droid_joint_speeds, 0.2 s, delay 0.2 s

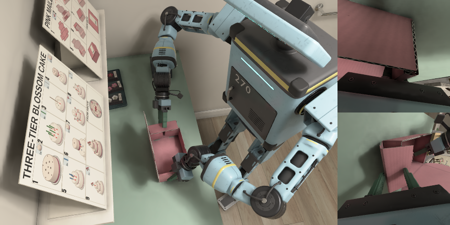R joints 51 68 -80 119 67 -24 60, 371 -202 75, 37 63 -69, 4 73 68, 51. L joints 69 22 -99 98 26 -65 78, 464 27 26, 55 -16 -82, 28 96 0, 9. Torso joints 519. Base. Camera 687 412 1184, -28 -49 -83, -87 50 0

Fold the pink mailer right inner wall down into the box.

[-0.03, -0.49, 0.13, 0.18, -1.00, -1.15, 0.71, 0.54, 0.00, 0.00, 0.00, 0.00, 0.00, 0.00, 0.00, 1.00, 0.000, 0.000, 0.000, 0.00]
